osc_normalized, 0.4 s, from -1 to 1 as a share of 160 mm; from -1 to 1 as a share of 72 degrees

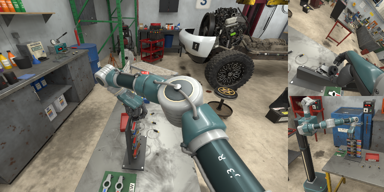R 599 40 1107, 0 0 -100, -21 -98 0, 41, tips 15 19 124, 23 74 125, 6 75 125, -10 40 66, -21 40 59. Base. Camera 144 -1 1509, 84 0 -55, 0 -100 0

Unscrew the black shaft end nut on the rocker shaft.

[0.000, 0.000, 0.000, 0.000, 0.000, 0.000, 0.35, -0.001, 0.026, 0.000, 0.000, -0.028, 0.000, 0.000, -0.034, 0.001, 0.000, 0.000, 0.000, 0.000, 0.000, 0.000, 0.000, 0.000, 0.000]
